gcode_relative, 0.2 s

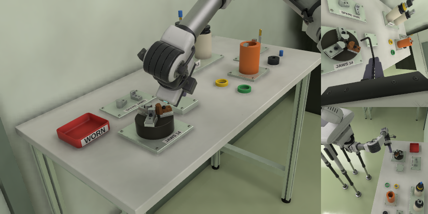R 601 178 134, 55 -54 -64, 20 -66 72, 4. Base. Camera -34 590 503, 77 -42 -48, -51 -86 -8

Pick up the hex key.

G91 G1 X-11.5 Y16.5 Z2.3 A-8.3 B-2.1 C-0.2 S0.2
